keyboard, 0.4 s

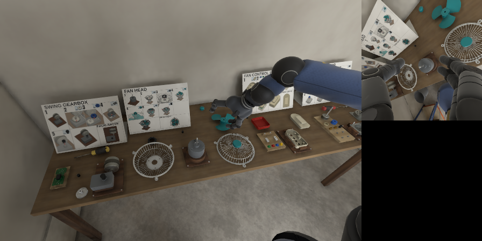R 192 566 595, -31 84 45, 80 49 -35, 83, tips 0 -54 177, 15 52 178, -15 52 178. Base. Camera 888, 0 71 71, 100 0 0

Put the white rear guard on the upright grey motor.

> a45 f21 s10 k1 q7 l3
